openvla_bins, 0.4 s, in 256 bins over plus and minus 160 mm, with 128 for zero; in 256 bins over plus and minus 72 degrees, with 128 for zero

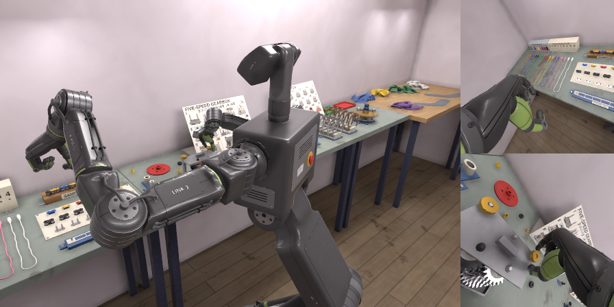R -98 -29 1525, 25 74 62, -68 -32 66, 23, tips 15 21 124, 15 73 125, 7 44 65, -10 42 58, -22 41 52. L -453 45 848, 0 82 57, 100 0 0, 23, tips 17 -20 107, 16 -73 108, 6 -44 74, -10 -40 66, -22 -39 60. Base. Camera 769, -1 -91 -42

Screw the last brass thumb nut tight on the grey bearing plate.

128 124 127 125 123 128 63 128 128 128 128 127 129 128 127 132 128 126 132 128 127 130 128 128 128 128 128 128 62 128 128 128 128 128 128 128 128 128 128 128 128 128 128 128 128 128 128
